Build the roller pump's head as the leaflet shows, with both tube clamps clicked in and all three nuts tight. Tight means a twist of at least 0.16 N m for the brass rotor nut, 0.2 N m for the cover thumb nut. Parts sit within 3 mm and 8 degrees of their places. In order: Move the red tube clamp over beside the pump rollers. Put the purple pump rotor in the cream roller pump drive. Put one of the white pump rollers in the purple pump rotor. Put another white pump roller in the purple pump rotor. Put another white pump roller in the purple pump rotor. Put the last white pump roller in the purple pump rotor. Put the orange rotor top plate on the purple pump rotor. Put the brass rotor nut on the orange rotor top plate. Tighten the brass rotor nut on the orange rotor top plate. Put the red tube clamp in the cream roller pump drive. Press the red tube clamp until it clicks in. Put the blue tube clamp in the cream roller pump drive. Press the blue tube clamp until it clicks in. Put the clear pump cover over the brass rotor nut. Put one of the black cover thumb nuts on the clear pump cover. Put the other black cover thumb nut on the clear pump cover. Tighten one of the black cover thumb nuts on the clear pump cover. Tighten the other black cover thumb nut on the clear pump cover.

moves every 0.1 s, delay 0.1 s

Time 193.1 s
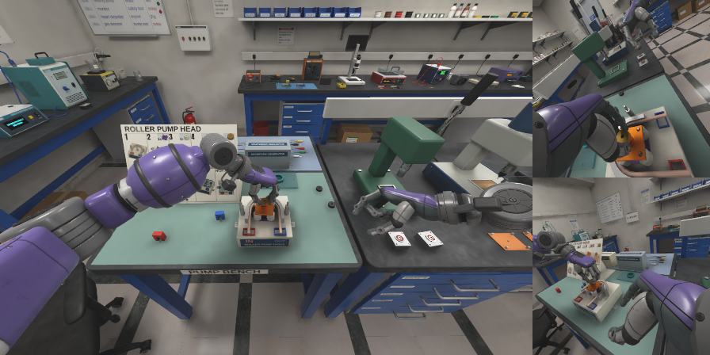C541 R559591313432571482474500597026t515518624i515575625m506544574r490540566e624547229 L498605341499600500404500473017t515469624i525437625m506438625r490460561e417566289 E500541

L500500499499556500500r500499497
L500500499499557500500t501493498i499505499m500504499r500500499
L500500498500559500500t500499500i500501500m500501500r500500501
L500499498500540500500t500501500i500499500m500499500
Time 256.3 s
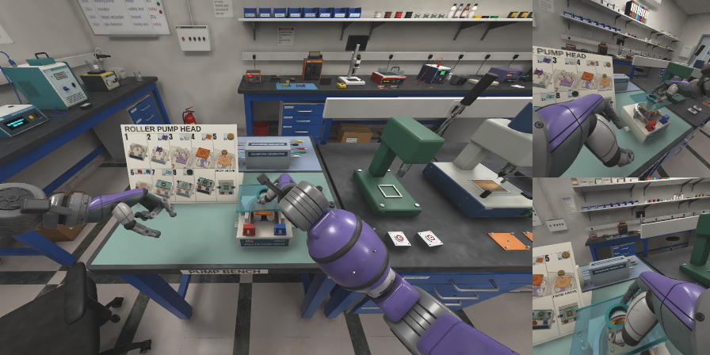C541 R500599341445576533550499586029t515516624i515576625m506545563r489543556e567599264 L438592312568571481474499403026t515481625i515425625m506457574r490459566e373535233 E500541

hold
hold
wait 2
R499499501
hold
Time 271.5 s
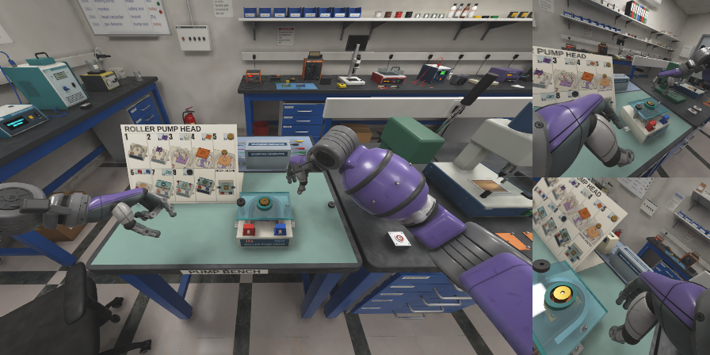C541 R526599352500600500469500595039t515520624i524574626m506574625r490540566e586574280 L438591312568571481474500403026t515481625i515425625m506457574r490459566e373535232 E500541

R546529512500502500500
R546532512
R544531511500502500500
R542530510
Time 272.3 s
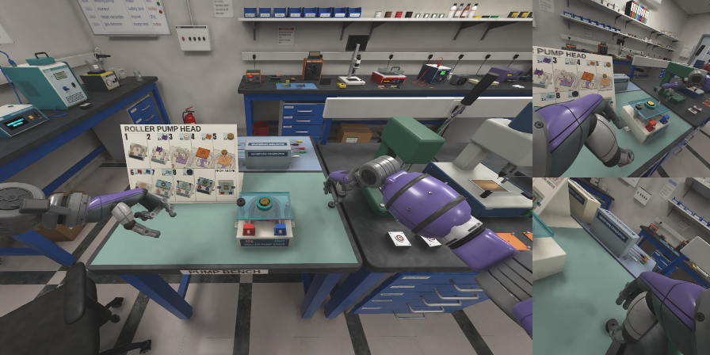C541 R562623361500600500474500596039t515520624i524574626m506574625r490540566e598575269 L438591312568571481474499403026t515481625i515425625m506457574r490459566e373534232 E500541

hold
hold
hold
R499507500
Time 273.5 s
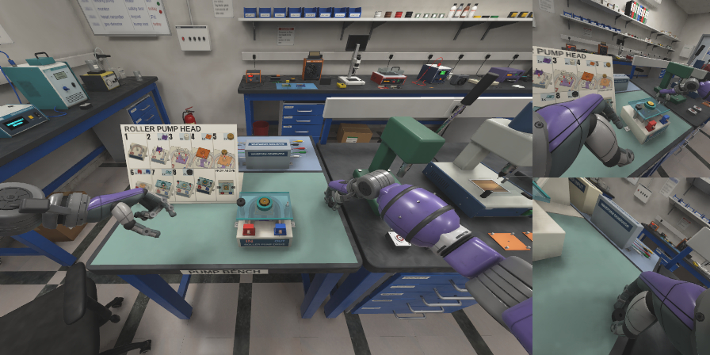C541 R563633362500600500474500596020t515528625i524562626m506565626r490540566e595578268 L438591312568571481474499403026t515481625i515425625m506457574r490459566e373534232 E500541

Rt500503499i499497499m500499499
Rt501508498i499496498m500498499
Rt501514497i499494499m500497499r500500497
Rt501511498
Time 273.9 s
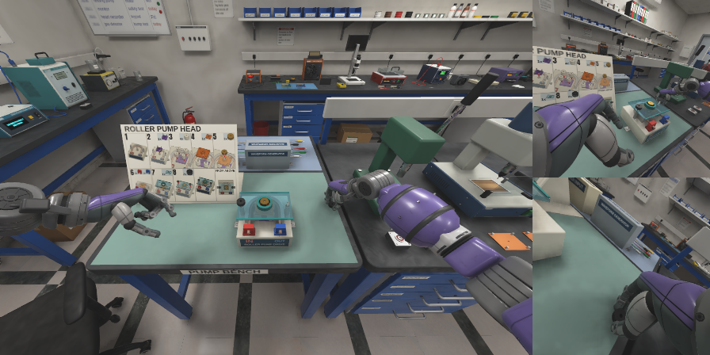C541 R563633362500600500474500596019t515529625i524561626m506564625r490540566e595578268 L438591312568571481474499403026t515481625i515425625m506457574r490459566e373534232 E500541

R500498500r500500497
R498489499i498493498m500496498r500500497
R495478498500498500500
R484472493500492500500r500500497
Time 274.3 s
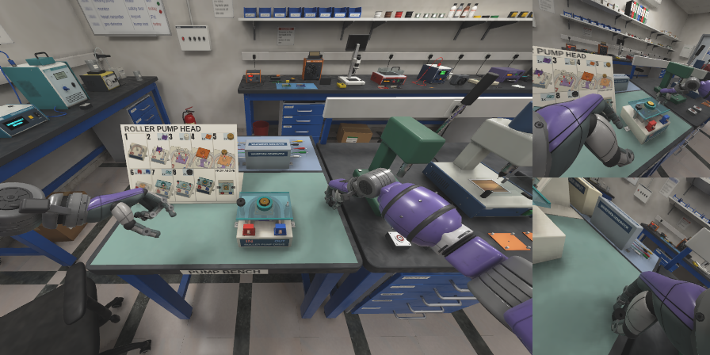C541 R562629361500600500473500596018t515529625i524561626m506564625r490540561e596577268 L438591312568571481474499403026t515481625i515425625m506457574r490459566e373534232 E500541

R472472488500486500500
R464474484500483500500t501510497i499494498r500501497
R462474483500481500500t501511497
R462473482499481500500t501512497i499493498m500496499r500501498
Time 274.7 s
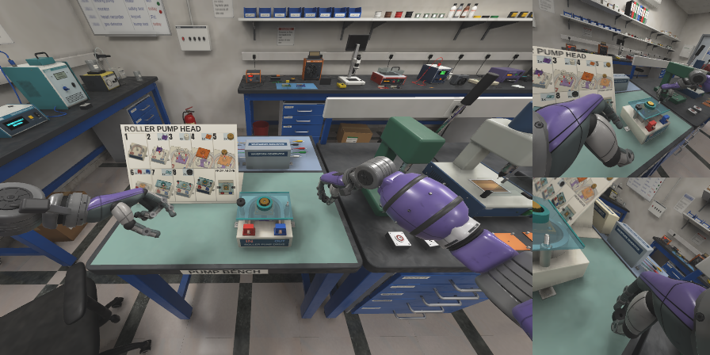C541 R551619356500600501455499589018t515529625i524561626m506564625r490541558e598575269 L438591312568571481474499403026t515481625i515425625m506457574r490459566e373534232 E500541

R461473482499481500500t501513496i499492497m500495498r500501498
R460474482500481500500r500501499
R461475483500481501500r500501499
R462474484499481501500
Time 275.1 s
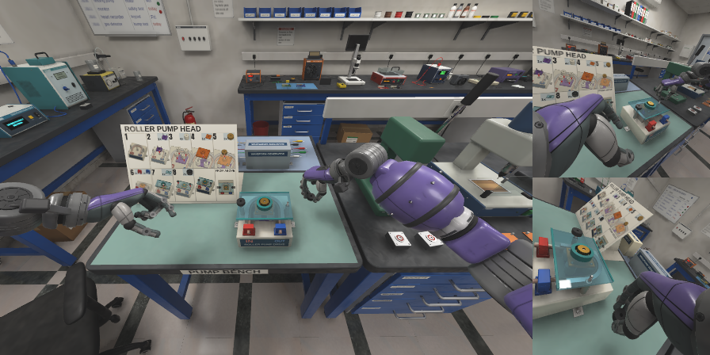C541 R535608349500600501433500574017t514530624i525560626m506564625r490542556e596573273 L438591312568571481474499403026t515481625i515425625m506457574r490459566e373534232 E500541

R463474484499481500500
R468480485500484500500
R473487488500486500500
R482499492500491501500e493498506
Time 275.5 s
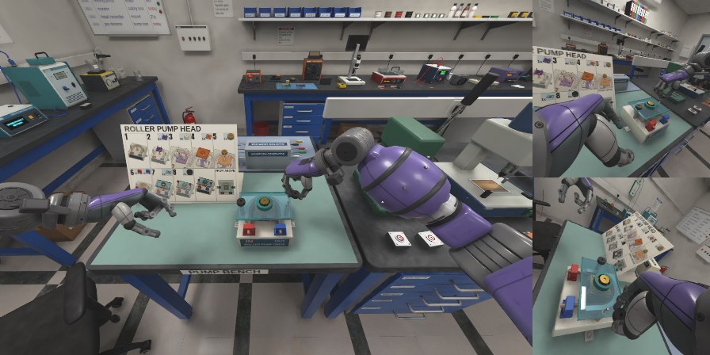C541 R519598342500600500415500552017t514530624i525560626m506564625r490542556e590571280 L438591312568571481474499403026t515481625i515425625m506457574r490459566e373534232 E500541

R491510496
R497511498
R499505500500500500500t503512497r500501500
hold
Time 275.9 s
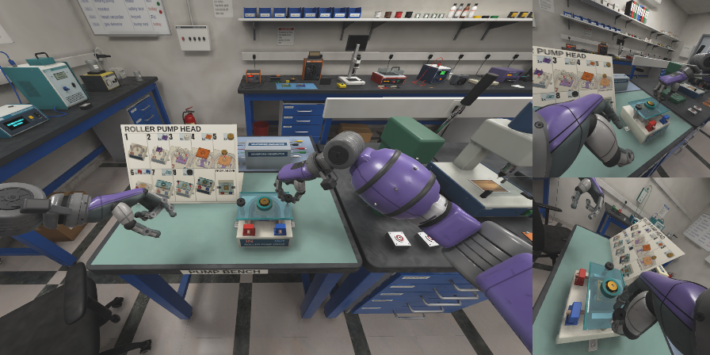C541 R517601341500600500413499550017t514530624i525560626m506564625r490542556e589571280 L438592312568571481474499403026t515481625i515425625m506457574r490459566e373535232 E500541

hold
hold
R501502499499500500500
R500503499
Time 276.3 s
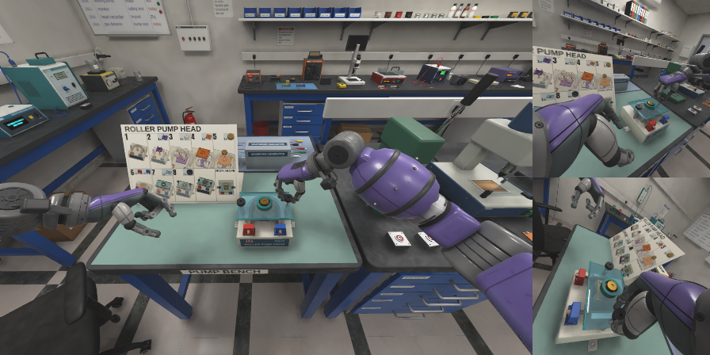C541 R517601341500600500413500550017t515530624i525560626m506563625r490543556e589571280 L438592312568571481474499403026t515481625i515425625m506457574r490459566e373535232 E500541

R500505499
R500505499
R500505500
R500505500
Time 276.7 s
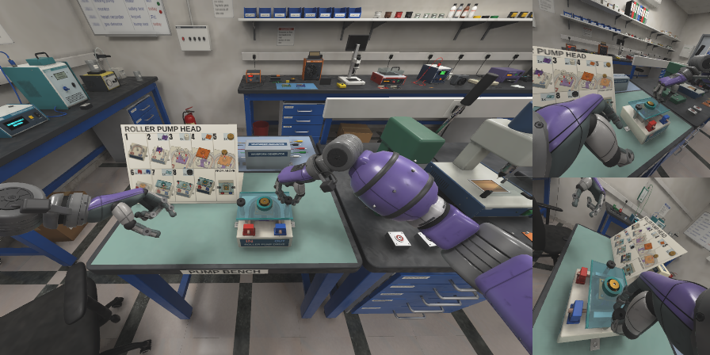C541 R517603340500600500413500550017t515530624i525560626m506563625r490543556e589572280 L438591312568571481474499403026t515481625i515425625m506457574r490459566e373535232 E500541

R500506500
R500505500
hold
hold
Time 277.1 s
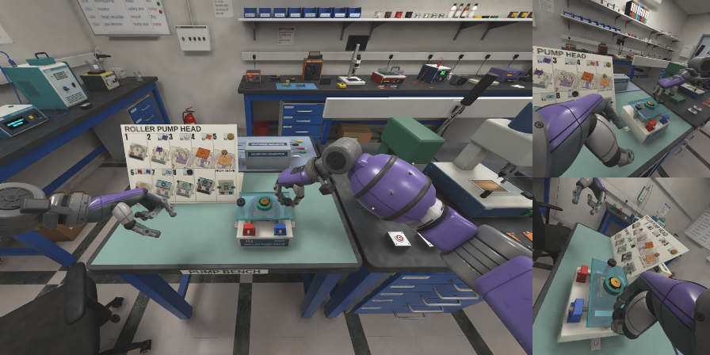C541 R517605341500600500413500550017t516530624i525560626m506563625r490543556e589573279 L438591312568571481474499403026t515481625i515425625m506457574r490459566e373535232 E500541

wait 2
Rt500512497
Lt500503500i500496501m500500504
Lt500512501i503485502m499495522
Lt500523500i505477500m498475542
Lt500526499i507478499m499451544
Lt500520497i506483497m500449529
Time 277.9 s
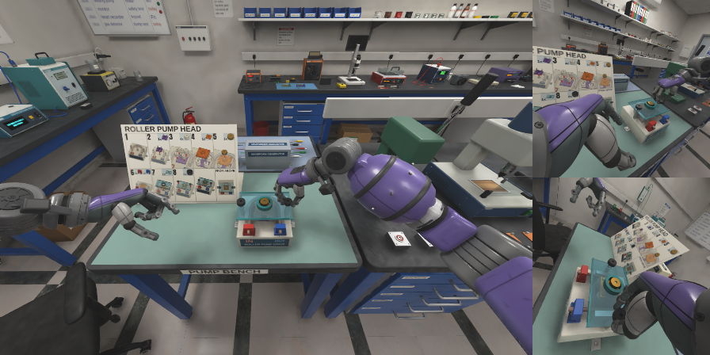C541 R517605341500600500413500550017t515530624i525560626m506563625r490543556e589573279 L438592312568571481474499403046t515492626i518411627m505452597r490459566e373535232 E500541

Lm502462509
Lt500504499m502479501
hold
hold
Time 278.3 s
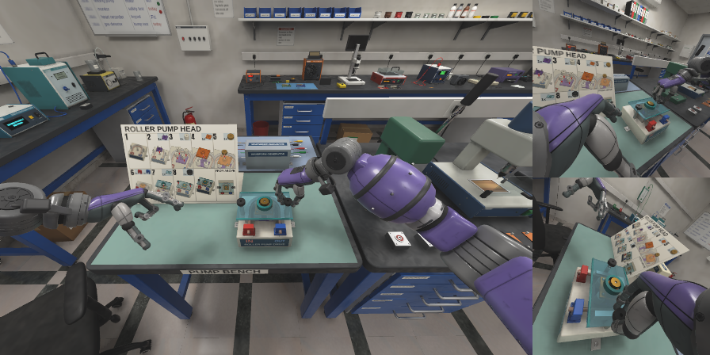C541 R517605341500600500413500550017t515530624i525560626m506563625r490543556e589573279 L438592312568571481474499403096t515512623i523396625m506396625r490459566e373535232 E500541

hold
R501501500500520500500t501514496i498492497 L506501503500498503500t500493502i500503501m500502500
R501501500500540499500t502516495i498491497m500494498 L512502507500495507500t500487502i500508501m500508500
R501501501500548500500m500493498 L519502511499493509500t500485501i500512500m500511500
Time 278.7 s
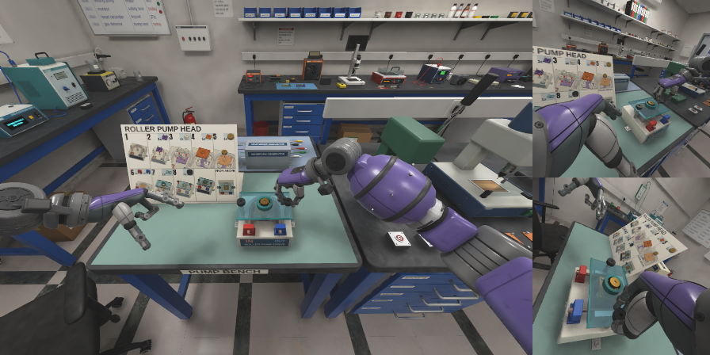C541 R517605340500600499419500558017t514530624i525560626m506564625r490543556e589574278 L439592313567572482475499403096t515511623i523396625m507394625r490459566e373535233 E500541

R501501501500548500500i497490497 L522502514499491511500t500489500m500512500
R501501501500549500500 L525503516499490513500t500492499m500512500
R500501500500550499500t502513496i498491497m500494498 L526502517500489514500t500490500i501505499m500512500
R500501500500551499500t500506499i500496499m500497499 L527503518500488514500t500487500i500511500m500512500
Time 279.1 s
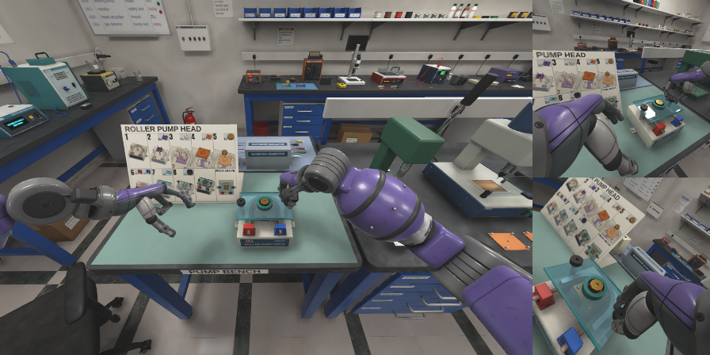C541 R517605341499600499483501599017t515531624i524561626m506564625r490543556e580581279 L448594319555582489489494401070t515494624i523409625m506410625r490459566e375544242 E500541

R501501500500548499500t499500500i501500500m500501500 L526503519500487514500t500488500i500513500m500512500e516529539
R501500500500516499500t500499500i500501500 L526503519499487515500t500490500i500512500m500512500
R501500500500475499500t500498500i500502500m500502500 L527503518499488515500t500501500i500501500m500501500
R502500500500450500500t500498500i499502500m500502500 L529504517499489514500t500495499i500503500m500503499r500500498
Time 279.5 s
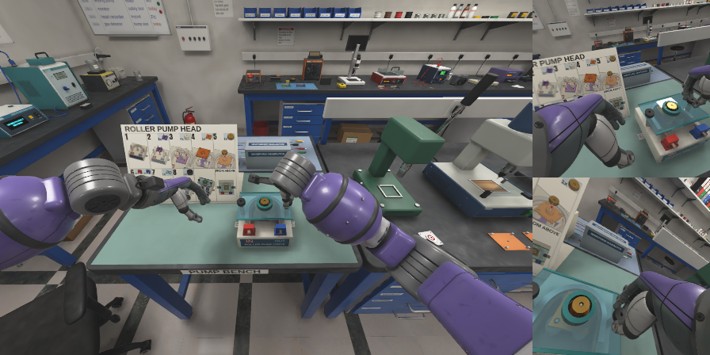C541 R517605341500600500528500596019t514529624i525562626m506565625r490543556e571584281 L458595326541591495505493400044t515482625i524422625m506423626r490459566e381554254 E500541

R501500500500443501500t500496500i500505500m500505500e543482490 L529504518500489514500t500499500i500503500m500502500r500501500
R500499500500441501500t500494500i499509499m500505500r500498504 L527504518499488515500i500503500
R499499500500443501500t500496500i499509499m500503500r500497506 L526505517499488515500t500501500m500501500r500500501
R500498501500443502500i499504500r500498507 L526505517499489514500t500499500i500501500m500501500
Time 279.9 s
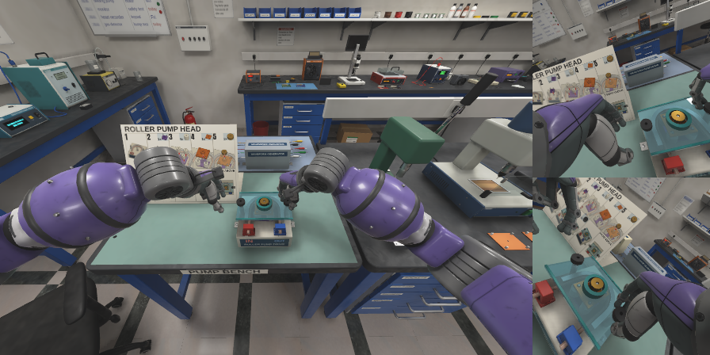C541 R517606340501600499454501589028t515525624i525567626m506570625r490543557e587577278 L468597333522598500523494403039t515479624i524425625m506426625r490460566e397563275 E500541

R500498501500442502500r500499506 L526505517499490513500t500492499i500504500m500504499r500499499
R500498502500442502500i500498500r500500504 L522507514499491511500t500499500i500501500m500501500r499500500
R499499501500443501500t501503500i500497500m500498500r500500503 L515511509499494508500t500495499i500503499m500503499r500500499
R499499501500443501500t501506500i500494500m500495500 L506515504500497505500t500501500i500501500m500500501r500500501
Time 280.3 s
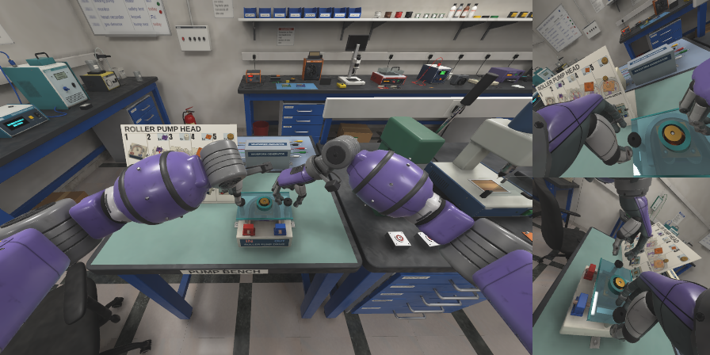C541 R517606341501600499404501527033t514523624i524571626m506571625r490540565e587570282 L478599340504600500538499407032t515475624i524427625m506429625r490459566e416566289 E500541

R498499500500442501500 L501518501t500497500i500504500m500504500e504504500
R499499500500442501500t500505500i500494500m500495500 L500514500m500504501
R499499500500444500500t500499500i500494500m500495500 Lt500497500i500504500m500505500
R499499500500461500500i500494500m500495500 L500501500t500497500i500504500m500505500
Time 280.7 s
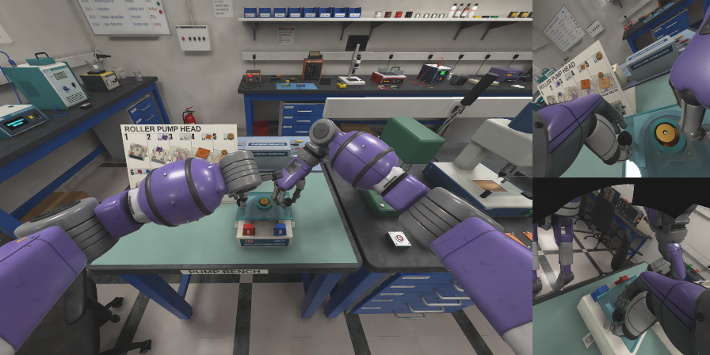C541 R517606341500600499414499448023t515528625i524565626m506566625r490540566e571563294 L480605341499600500540500408028t515474624i524430625m506432625r490459566e420567290 E500541

R500499500500485500500i500494500m500495500 L499500500500502499500t500502500i500504500m500506499
R501500500500515499500i500497500m500495500 L500500500500518500500i500504500m500505500
R501501501500540499500t499504499i499497499m500499499 L500500500500540500500i500504500m500505500
R501501501500554499500t500510498i499495498m500496498r500500498 L500500499499553500500i500504500m500504500e459483482
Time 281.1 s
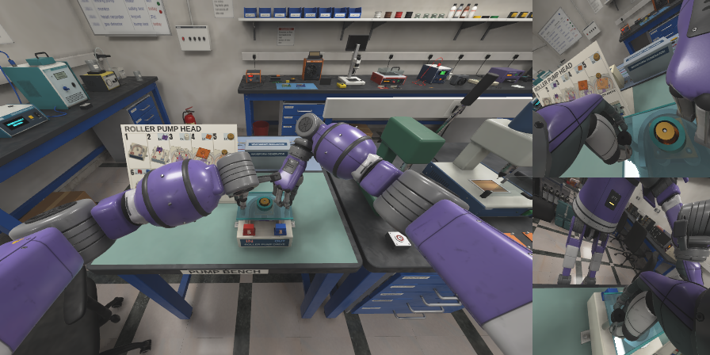C541 R516605340499600499430499428020t516526625i524560626m506561626r490540566e564560297 L480605341500600500531500405023t515475624i524435625m506438625r490459567e418567289 E500541

R501500501500559499500t501515496i498492497m500493496r500500497 L500500499499558500500i500504500m500499500
R501500501500557500500t502516496i498491497m500491496 L502500499500556499500t500497500i500501500m500502499r500500499
R501500501501552500500r500500497e536511474 L502500499500552499500t501491498i499504498m500504498r500500497e481481493
R501500500501550500500r500500497 L500500499499549499500t501485497i499507498m500508497
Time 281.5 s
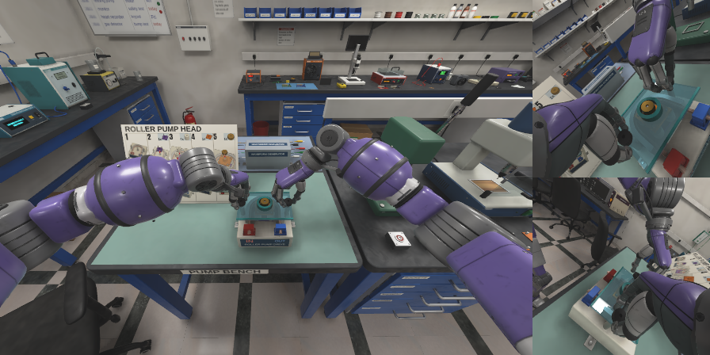C541 R517606341501600499400501498017t515529624i524560626m506562625r490540564e582569286 L480606341499600500455499411023t515475624i524437626m506439626r490459566e404560282 E500541

R501500500501550500500 L500500499499549499500t501486496i499508497m500508496r500500497
R501500500500549501500r500500497 L500499499500549499500i499509497m499509496r500500497
R501500500500550500500 L500499499500549500500t500489497i498510497
R501500499500552500500 L500500499499551500500r500500497
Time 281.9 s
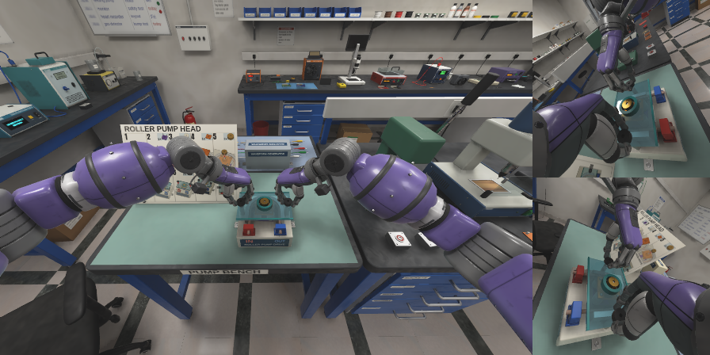C541 R516605341500600499422501563017t515529624i524560626m506562625r490541560e590572279 L480605341499600500408499461017t516470623i524436625m506440625r490459563e403555284 E500541

R501500499501554500500r500501497 L500499499499553500500r500500497
R501500499501556499500t502511497i498492497m500492497r500501498 L500499499499556500500t500492498i499508498m500507498e544495527
R501499499500558499500t501504499i499497499m500497499r500500499 L499499499499558501500t500497499i500503499m500503499r500500501
R500499499500554499500t500499500i499500500m500501500r500499502 L499499499499553501500t500501500i500499500m500499500
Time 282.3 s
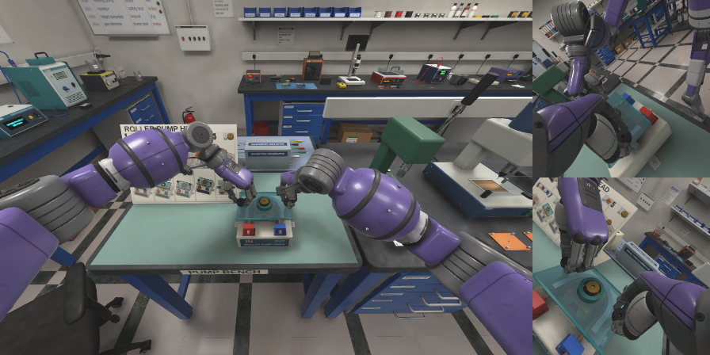C541 R517605341500600499496501600017t515529624i524560626m506562626r490541557e578580281 L480605341500600500410500544017t515470623i523436626m505440625r490459559e422554296 E500541

R500500499501518500500t499499500i500501500m500501500 L499500499500517501500i500499500r500500502
R500500499501475500500t499498500i500501500m500502500 L499500499500474500500t500502500i500498500m500498500e473503488
R501500499501449500500t500498500i500502500m500502500 L498500499500448500500t500502500i500498500
R500499499500442500500t500495500i500505500m500505500r500500501 L499500499500442500500t500505500i500495500m500495499r500500501
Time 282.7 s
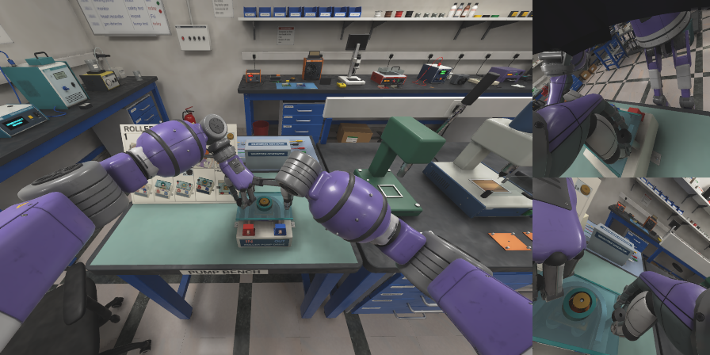C541 R517606341500600499512501599021t515527624i524562626m506564626r490540559e576581281 L480605341499600500418499557021t515471623i524434626m505437626r490459561e424554297 E500541

R500500500500444501500t500495500i499509499m500506500r500500504 L500500500500443499500t500505501i500496500m500493499r500500503
R500499501500446502500t500497500i499509498r500500505 L501499500501445499500t500503501m501493499r500500504e462496475
R500498501501448502500i500505499r500500505 L501499499501447498500m501496500
R500498500501452502500i501500500 L502499498501452498500m501500500r500500502e483507484
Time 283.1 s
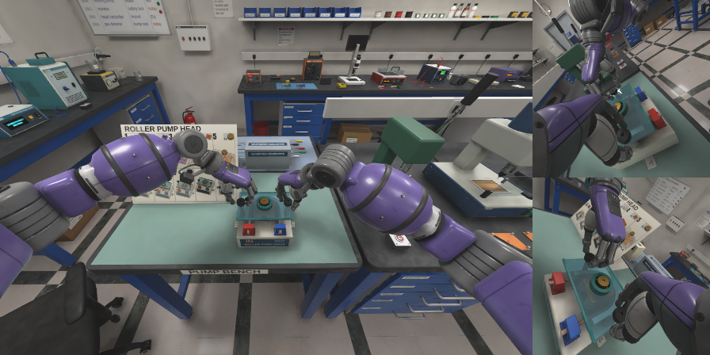C541 R517606341501600498437502578033t515523624i524571625m506570626r490540562e589574278 L479606341498600500402498480032t515476624i524430626m506430625r490459564e406555286 E500541

R500499501500452501500i500498500m500500499r500500502 L502500499500452498500e496526486
R500500501500448501500i500498500 L501500500500448499500t500501500m500501500e507533491
R499499501500444501500t500505500i500497500m500494499 L500498501501444500500t500495500i500506500m500504500r500500501
R499500500500442501500i500496500m500495500 L500499501501442500500m500505500
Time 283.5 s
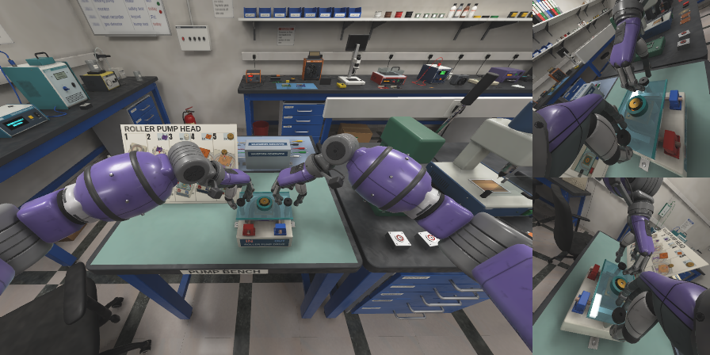C541 R517605341501600499402501518033t515523624i524571625m506571625r490540566e587568284 L480606341499600499438499421032t515476624i524429626m507429625r490459565e402562281 E500541

R499499500500441501500i500496500 L501499501501441500500i500506500m500505500
R500500500500442500500t500504500i500496500m500496500 L501500500501441500500t500496500i500506500m500505500
R500500500500459500500t500504500i500496500m500495500 L501500500501458500500t500501500i500506500m500505500
R500500500500502499500t500499500i500496500 L501500500500502501500i500506500m500505500e499497500
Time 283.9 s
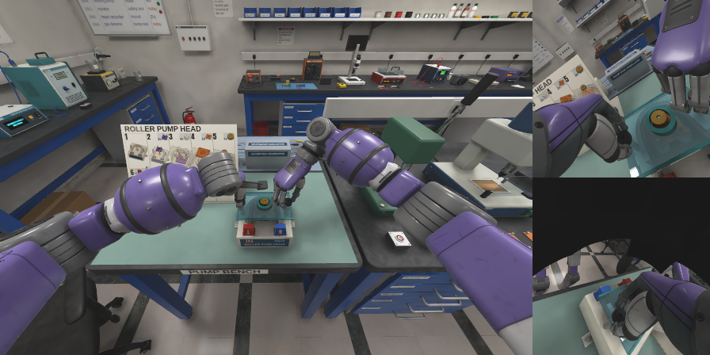C541 R517605341499600499420499440024t515527624i524567625m506565625r490540566e569562296 L480605341500600500516500401022t514473625i524436626m507435625r490459566e416571285 E500541

R500500500501538499500i500496500m500498500 L500500500499539501500i500502499m500505500e469486489
R501500500501555499500i500496501m500501500 L499500499499555501500t501495499i500503499m500501500
R501501500500557499500t500502499i499500500m500498499e547517471 L500501498499557500500t500489498i499506498m500502499r500500498
R501500500500557500500t501509498i499498499m500496498r500500499 L501500498500557500500t501484496i498510497m499504497r500500497
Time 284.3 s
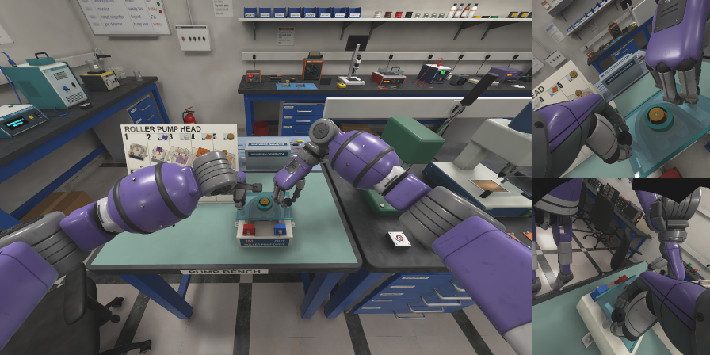C541 R517605341500600500405500468021t515526624i524563626m506563626r490540566e577565291 L480605341499600500485500401020t515474625i524438626m506440625r490459566e409568283 E500541

R500500500500555501500t501514497i499495498m500493498r500500497 L501500499500556500500t501484496i498512496m499507497e484477498
R500500500501554501500t501516496i499493498m499491497 L500500499500554499500r500500497
R500500500501552500500r500500497 L499500500499552499500i498512496r500500497
R500500500500552500500t501515496i499493498m499490496r500500497 L499500500499553500500i497512496
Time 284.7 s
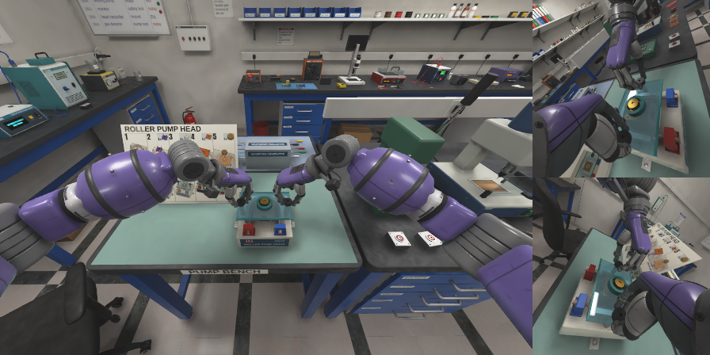C541 R517606341500600499410501544018t515530624i524562625m507563626r490540563e590569281 L480606341499600500420499440017t515470624i525438626m506440625r490459563e402560281 E500541

R500500500500553500500 L500500500499554500500m500507497r500500497
R500500500500555500500r500500497 L499500500499555499500
R500500500500558500500t501512497i499494498m500491497 L499500500499558499500t501489497i498511497m500506498
R500500500500558499500t500505499i499498499m500496499r500500499 L499500500500559500500t501495499i499505499m500502499r500500501
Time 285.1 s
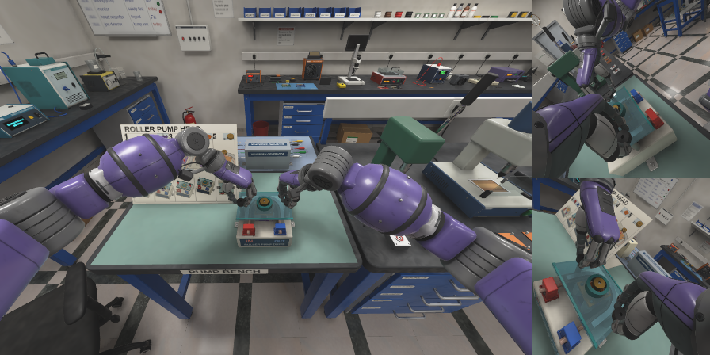C541 R517606341500600499476501597017t515530624i524562625m506563626r490540560e584577280 L480606341500600500402500522016t515470624i525438626m505439625r490459559e417558292 E500541

R500500500500554499500t500499500i500501500m500501500r500500502 L499500499500555500500t500501500i500499500m500499500
R500500500500521499500r500500502 L499500499500522500500m500499500e520491510
R500500500500477499500t500499500i500502500m500502500 L499500500500477501500t500502500i500499500m500499500
R500500499500450500500t500498500i500503500m500502500 L499500500500450501500t500502500i500498500m500498500
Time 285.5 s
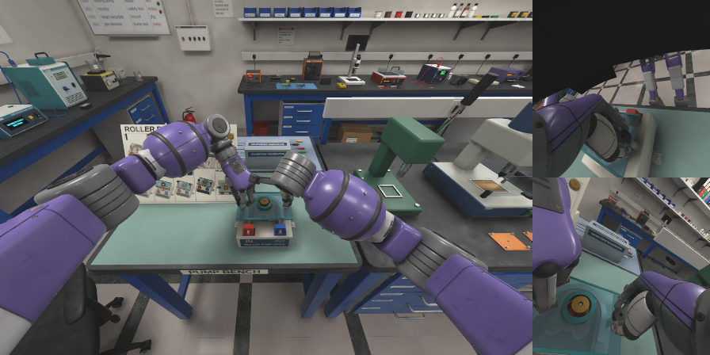C541 R516606341499600499528501596021t515528624i524563625m506564626r490540561e573580282 L480606341500600500428500569020t515471624i525436626m505438625r490459560e429555298 E500541

R500500499500443501500t499496500i500505500m500505500e543482489 L500500500500443499500t500505500i500496499m500496499
R500500500500442501500t500495500i500506500m500506500r500500502 L500499501501442499500t500506500i499492498m501493499r500500503
R500500501500444501500t500497500r500500504 L500499500501443499500t500504500i499494499m501493499r500500504e460499474
R500499501500446502500r500500504 L501498499501446498500i499497500m501496500r500500504
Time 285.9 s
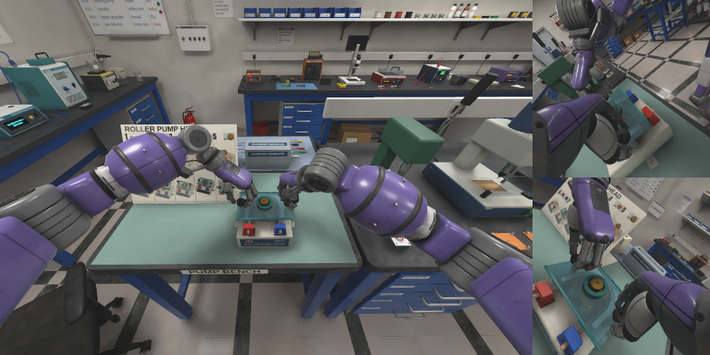C541 R517606340501600499447502584031t515524624i524569625m506570626r490540562e590572279 L479606341498600500400498492031t515476624i525430625m506431625r490459562e406559285 E500541

R500498501500448502500m500500499r500500503 L502499498500449497500r500500503e484511481
R500498501500448502500 L503499499501449498500m500501501e500531483
R500499501500446502500 L501500501501446499500i500501500e511536489
R500500501500445501500t500505500i500495500m500495500 L500499501501444499500t501495500i500505500m500504500
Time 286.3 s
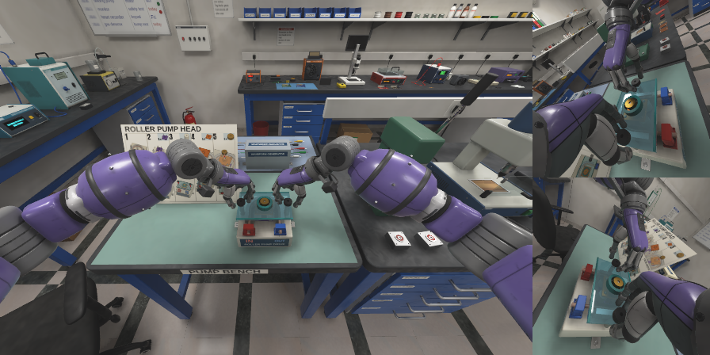C541 R517606341501600499406501534032t515523624i524571625m506570625r490540566e590567282 L480606341499600500426499433034t514477624i524429626m506429625r490459565e403564280 E500541

R499500501500443501500m500496500 L500499501500443499500i500506500m500505500
R499499501500443501500t500505500i500495500m500496500 L500499501501443500500i500506500m500505500
R500499500500442501500t500504500i500495500m500495500 L501500500500442500500t500496500i500506500m500505500
R500499500501453500500t500499500i500495500 L501500500500452501500t500501500i500506500m500505500
